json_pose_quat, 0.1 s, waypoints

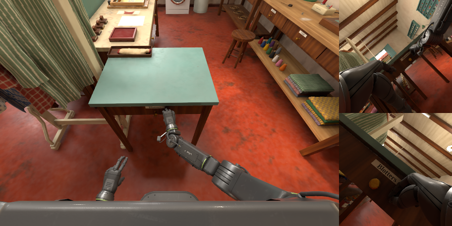R 583 29 706, 81 18 -56, 54 13 83, 0, tips 14 34 104, 20 41 105, 5 38 103, -9 34 51, -18 34 46. L 269 210 703, 67 -11 -74, -73 12 -67, 81, tips 12 10 103, 20 -86 105, 6 -90 105, -9 -33 55, -18 -33 50. Base. Head 0 54. Camera 122 2 1345, 58 0 -81, 0 -100 0
{"right": {"position": [0.583, 0.029, 0.706], "rotation": [0.297, 0.549, 0.691, 0.365], "gripper": 0.000, "thumb": [0.014, 0.034, 0.104], "index": [0.020, 0.041, 0.105], "middle": [0.005, 0.038, 0.103], "ring": [-0.009, 0.034, 0.051], "little": [-0.018, 0.034, 0.046]}, "left": {"position": [0.269, 0.210, 0.703], "rotation": [0.234, -0.604, 0.710, -0.276], "gripper": 0.081, "thumb": [0.012, 0.010, 0.103], "index": [0.020, -0.086, 0.105], "middle": [0.006, -0.090, 0.105], "ring": [-0.009, -0.033, 0.055], "little": [-0.018, -0.033, 0.050]}, "base": [0.000, 0.000, 0.000], "head": [0.000, 0.950]}

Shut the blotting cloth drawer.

{"right": {"position": [0.591, 0.028, 0.706], "rotation": [0.294, 0.551, 0.689, 0.368], "thumb": [0.014, 0.039, 0.102], "middle": [0.005, 0.041, 0.105], "ring": [-0.009, 0.035, 0.051], "little": [-0.017, 0.034, 0.046]}, "left": {"rotation": [0.233, -0.604, 0.710, -0.276], "index": [0.020, -0.088, 0.105]}, "head": [0.002, 0.950]}
